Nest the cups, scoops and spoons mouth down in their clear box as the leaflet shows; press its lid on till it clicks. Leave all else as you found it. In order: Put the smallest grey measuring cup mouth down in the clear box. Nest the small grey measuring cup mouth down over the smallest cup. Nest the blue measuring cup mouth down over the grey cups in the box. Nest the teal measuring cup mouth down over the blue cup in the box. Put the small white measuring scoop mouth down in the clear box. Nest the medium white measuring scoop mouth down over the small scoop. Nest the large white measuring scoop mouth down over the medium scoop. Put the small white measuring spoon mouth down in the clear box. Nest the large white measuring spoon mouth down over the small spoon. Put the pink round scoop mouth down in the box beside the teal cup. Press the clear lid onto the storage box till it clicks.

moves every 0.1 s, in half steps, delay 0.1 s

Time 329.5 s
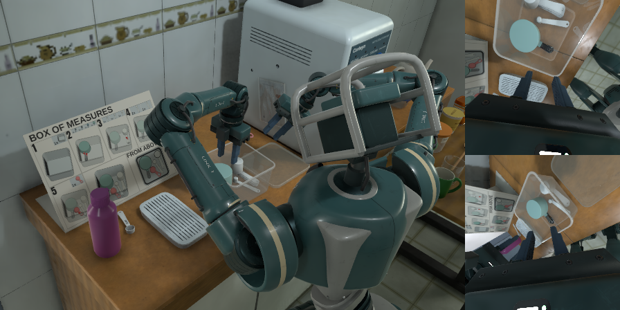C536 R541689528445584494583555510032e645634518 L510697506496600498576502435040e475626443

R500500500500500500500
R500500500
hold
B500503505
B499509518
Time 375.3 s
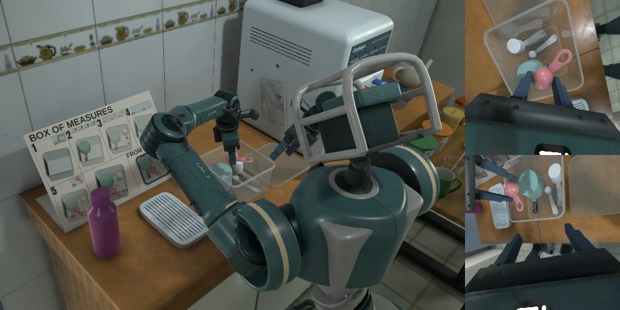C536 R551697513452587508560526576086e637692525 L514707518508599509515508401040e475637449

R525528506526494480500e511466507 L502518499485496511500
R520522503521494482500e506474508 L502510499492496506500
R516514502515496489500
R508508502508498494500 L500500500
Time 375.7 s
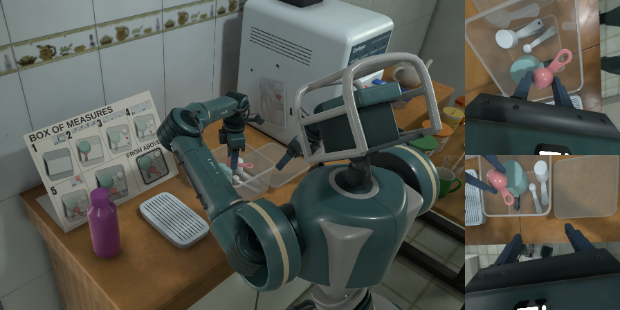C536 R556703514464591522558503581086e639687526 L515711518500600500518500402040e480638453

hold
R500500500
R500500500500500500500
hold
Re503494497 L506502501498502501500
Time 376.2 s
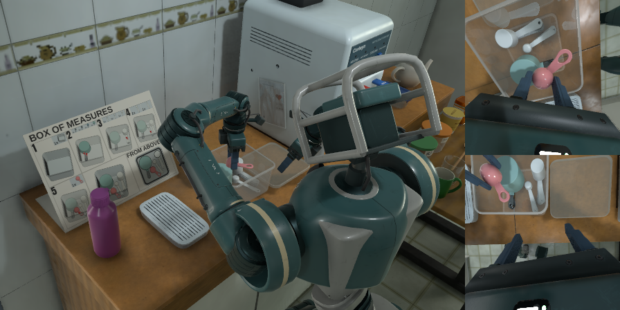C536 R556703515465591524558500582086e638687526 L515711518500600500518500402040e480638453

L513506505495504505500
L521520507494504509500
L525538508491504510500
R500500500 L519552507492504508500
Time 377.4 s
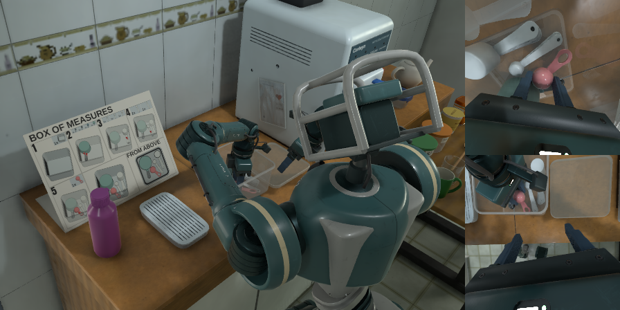C536 R556704515465591524558500582086e639686526 L520738520493600493514495401040e489653463

L500516500
L498514500
L498510500
hold
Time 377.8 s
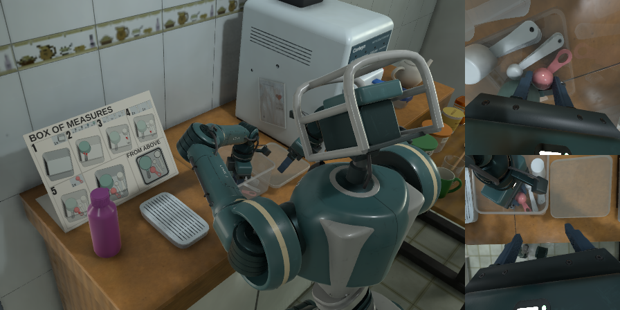C536 R556704514465591524558500582086e639686526 L520739520493600494514495401040e489654463

hold
hold
L499506498498500501510
L499504498498500501505
hold
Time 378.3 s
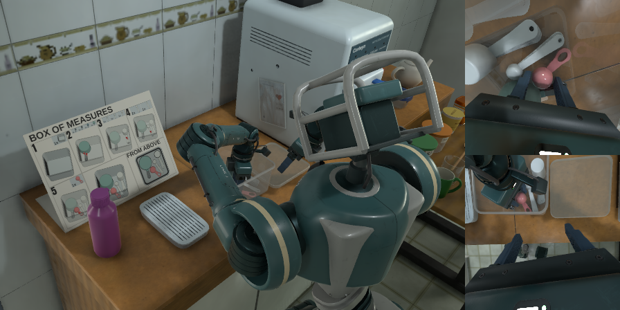C536 R556704515465591524558500582086e639686526 L520740520492599493514495401050e489654464

hold
L500496500
R500500500 L500488500
L500472500
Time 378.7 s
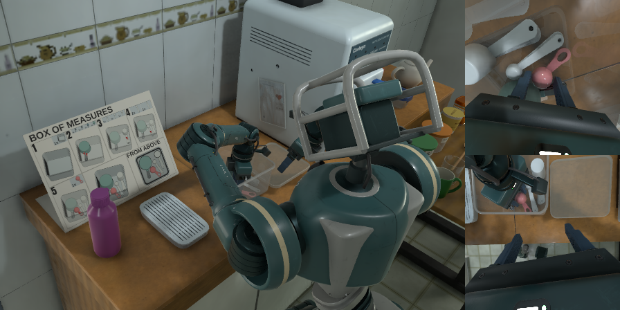C536 R556704515465591524558500582086e639686526 L520739519492599493514494401045e489654464

L500456500
L500436500500500498500e497458489
L500418500
L496410499500502500500
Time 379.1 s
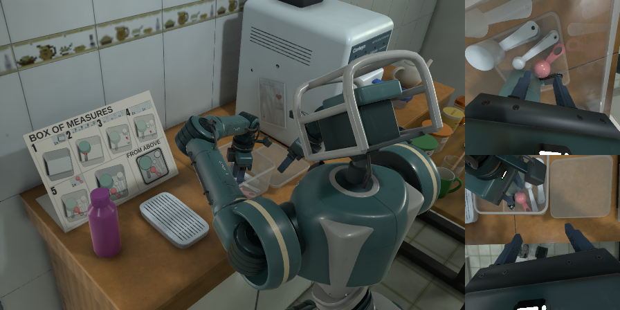C536 R556704515465591524558500582086e639686526 L520728520492599493514495401045e488648462

L488414497500504500540
L466424496501508496540
L444444492503514495540
L424460489503518495532
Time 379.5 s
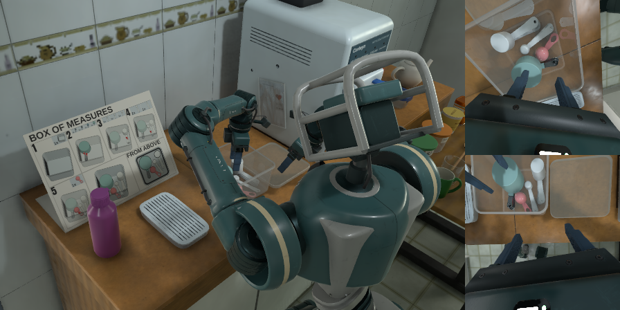C536 R556704515465591524558500582086e639686526 L513709519494600496508496400063e482637455

L413472487503520495500
L410476488504522493500
L417480488504520493500e453498457
L438486491503514497500
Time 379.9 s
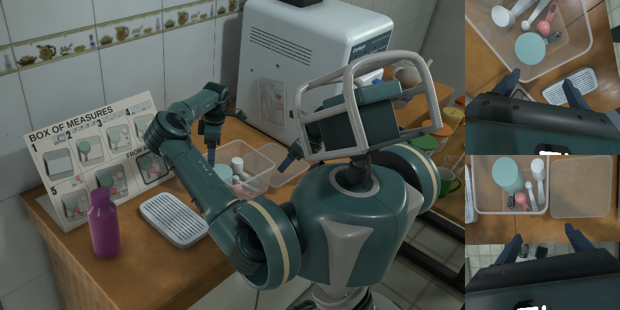C536 R556704515465591524557500582086e639686526 L496704516498600498494498400086e473637448

L460490494502510499500
L482496498
hold
L500500500500500500500
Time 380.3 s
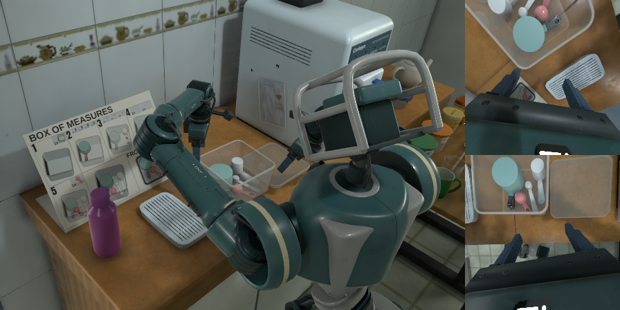C536 R556704515465591524558500582086e639686526 L489702515500600500487500401086e468637443

hold
B500500499
B501498492
B502495479
B504491464
B506488450
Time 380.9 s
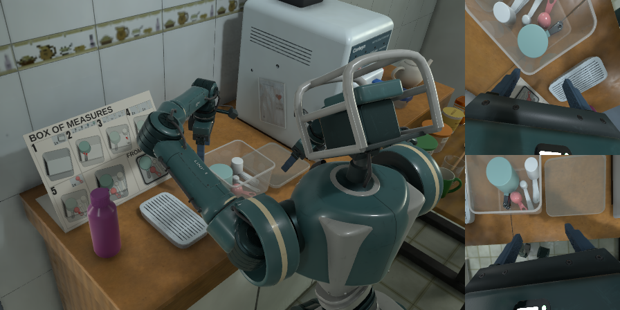C536 R561704516466591526561500579086e643686525 L494702520500600500483500401086e469637447

B507485440
B507483433
B507483431
B507483431
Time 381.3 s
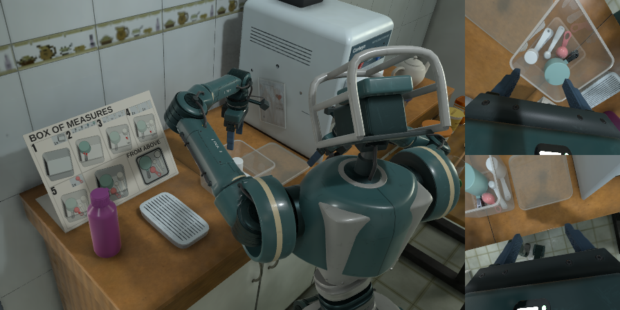C536 R586704524472591531575500566086e665686517 L520702540500600500465500406086e481637471

B506483433
B506485441
B505488451
B504492464
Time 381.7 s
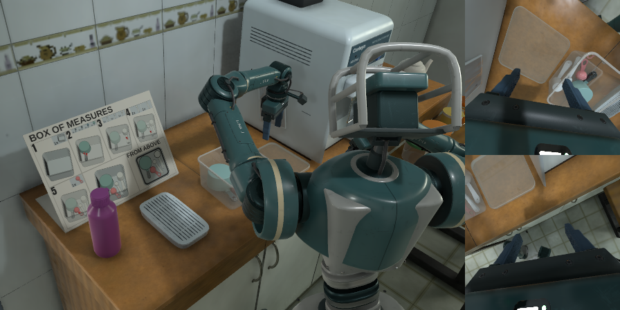C536 R614704525479591537587501549086e693686500 L553702555500600500446499416086e503637499

B502495478
hold
hold
hold
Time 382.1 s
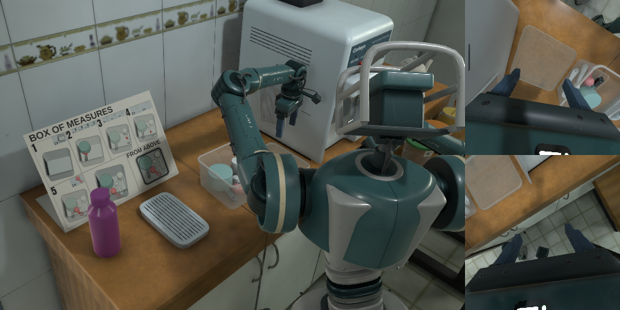C536 R618704525480591537589500546086e697686497 L559702557500600500443500418086e507637502

hold
hold
R489506503499498498500 L492508506500502500500
R474514506495496497500e478496521 L480518516500504500500
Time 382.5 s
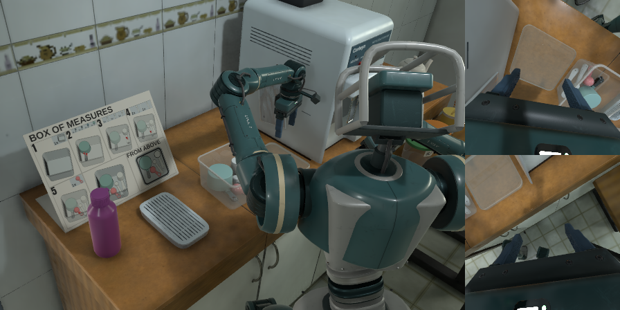C536 R618704525481591537589500547086e696686498 L558702557500600500443500418086e507637502

R455526514491492494500e465490535 L466534531500506500500
R440534518488490491500 L455544540499510498500
R429540521486488490500 L445554546499512498500
R424542522484486490500e427494546 L440556549500512500500
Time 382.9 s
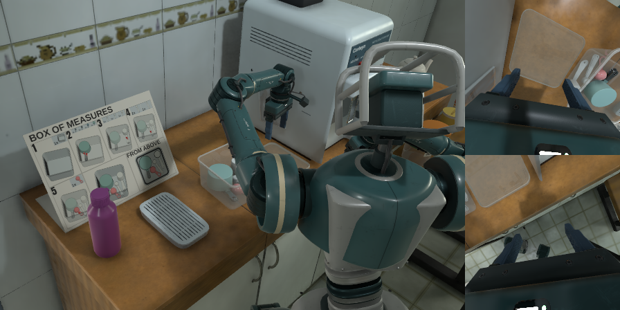C536 R605711529484595527585499553086e684687507 L549712565501600499437500422086e506645505

R422542522484486490500e423486543 L442556552500512500500
R424542522486488488500e417496537 L442556550500512498500
R422542522486488490500 L443554546500510498500
R422542522484486490500 L448548543500510500500
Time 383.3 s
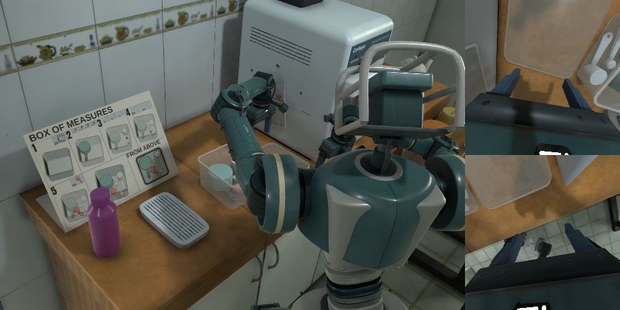C536 R588721534491599514579499561086e665685515 L537724576502600498431500428086e509656508

R427540521486486490500 L463536532500508500500
R436536519487488493500 L478522521500506500500
R451526515491492494500 L489510510
R469516509495496497500
